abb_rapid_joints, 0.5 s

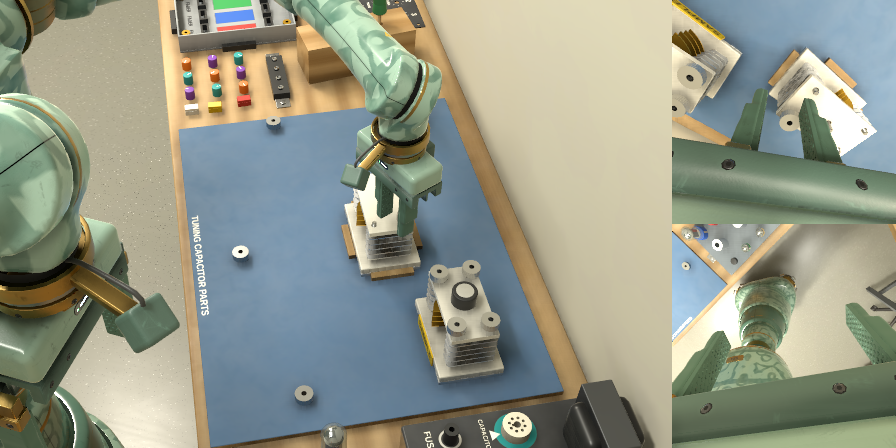R joints 137 47 -102 106 -101 127 -166, 385 -220 1308, -1 0 -100, 0 -100 0, 110. L joints 77 52 -84 93 111 -101 -54, 487 304 986, 0 0 -100, -81 59 0, 32. Torso joints 408. Base. Camera 663 -512 1864, -20 65 -73, 95 30 0
T_ROB_R: MoveAbsJ [137.0,46.5,-101.8,105.6,-101.2,126.8,-165.6], vmax, fine, tool0;
T_ROB_R: g_MoveTo 110.0;
T_ROB_L: MoveAbsJ [77.5,52.2,-83.6,93.5,110.6,-100.8,-53.8], vmax, fine, tool0;
T_ROB_L: g_MoveTo 31.5;
Set_torso [407.8];
Set_base [0.0,0.0,0.0];

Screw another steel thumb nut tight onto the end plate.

T_ROB_R: MoveAbsJ [137.0,46.5,-101.7,105.5,-101.2,126.8,-165.6], vmax, fine, tool0;
T_ROB_L: MoveAbsJ [84.3,37.1,-95.4,100.7,109.2,-96.3,24.6], vmax, fine, tool0;
T_ROB_L: g_MoveTo 33.1;
